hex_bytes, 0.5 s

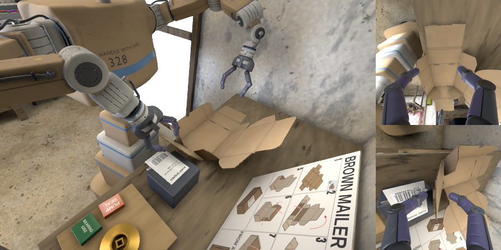R -31 397 384, 48 83 26, 56 -53 64, 44, tips 0 -31 146, 0 30 146. L 225 383 698, -22 94 -26, 77 1 -64, 80, tips 0 48 146, 0 -48 146. Base. Camera 1357, 4 65 76, 100 -7 0

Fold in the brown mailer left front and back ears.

7398C85449777FD778A578008008008008008007F17F48048008008005E8800800800800800800800800800
